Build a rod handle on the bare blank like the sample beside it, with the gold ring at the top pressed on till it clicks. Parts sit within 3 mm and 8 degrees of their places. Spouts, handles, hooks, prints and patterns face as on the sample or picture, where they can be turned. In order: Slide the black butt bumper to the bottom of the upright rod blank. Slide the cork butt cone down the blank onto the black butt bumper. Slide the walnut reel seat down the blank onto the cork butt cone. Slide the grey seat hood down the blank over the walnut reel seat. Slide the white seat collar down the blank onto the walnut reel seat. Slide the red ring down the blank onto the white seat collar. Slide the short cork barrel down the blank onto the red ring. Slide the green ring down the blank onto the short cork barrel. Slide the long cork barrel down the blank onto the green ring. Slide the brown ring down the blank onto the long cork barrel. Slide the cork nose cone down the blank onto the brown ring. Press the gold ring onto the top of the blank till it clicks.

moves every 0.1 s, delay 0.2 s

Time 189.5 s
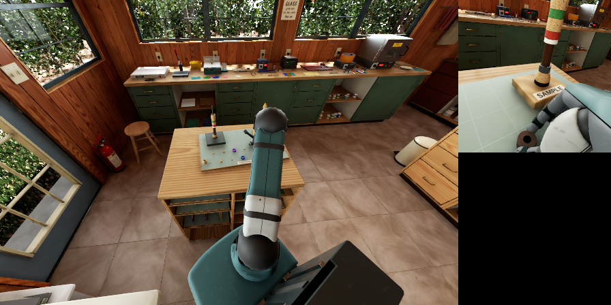C545 R538672447463586536570500572011t515527624i516562625m507544566e529564346

R474463505500496500500m500501500
R469461506500495500500i501493498m500500501
R466460506500494500500t501506499
R465460506500494500500
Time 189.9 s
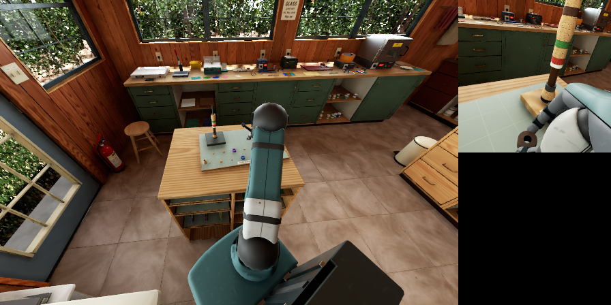C545 R531659448462586535567500574012t515527624i515563626m507545563e526558341

R465462506500494500500
R464462507500494500500t501508498m500500501
R464462507500494500500
R463462506500494500500t501507498
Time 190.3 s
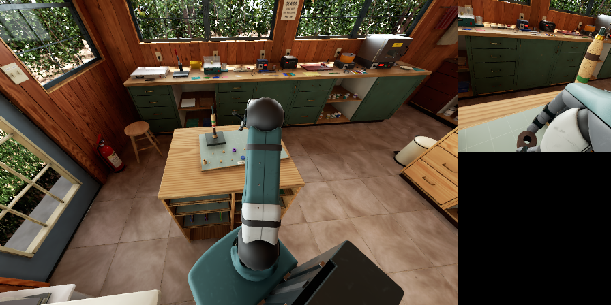C545 R516642451459586531560500580012t516527625i515563626m507545564e520552335

R463463506500494500500t501508499i501492498
R464463507500494500500t501507499
R464463507500495500500t501508498i501491497m500500499
R464463507500495501500t501510498i501490497
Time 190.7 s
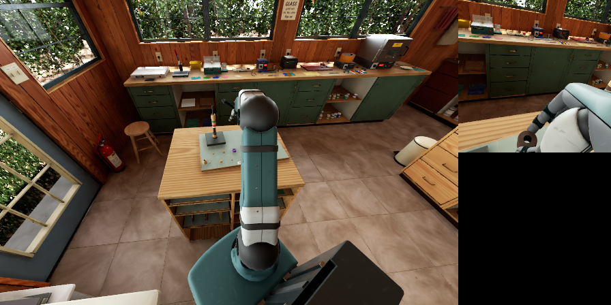C545 R501625453456586527553500585012t516527624i515563626m507544565e515549331

R465465507500495500500t502511497i502489497
R469468507500495500500t502513497i502488497m500501499
R477477505500497500500t501514496i502487496
R485486503500498500500
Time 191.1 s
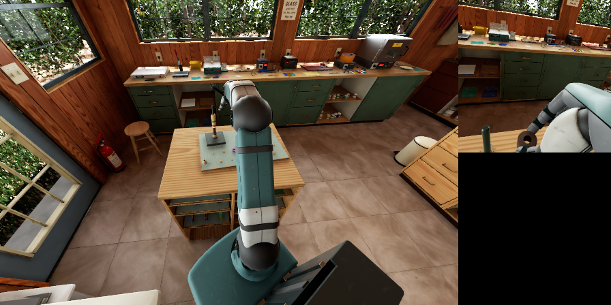C545 R486609456454586523546500589011t516527625i515563625m507544564e511549331

R492493502t501511497i502488496
Rt500507499i501492498
R499500500501500501500t501506499i501494498
Rm500499501
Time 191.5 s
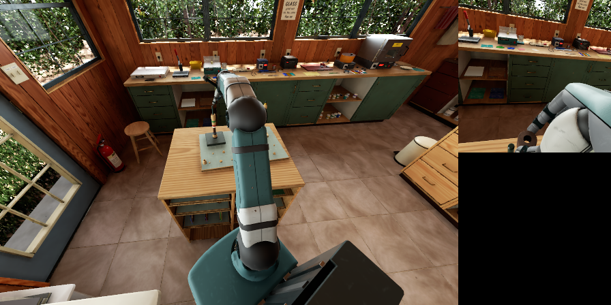C545 R479602458454586521542500591011t516528624i515562625m507545563e509550332

R500500500500500500500
Rt500507498m500499502
hold
R499500500
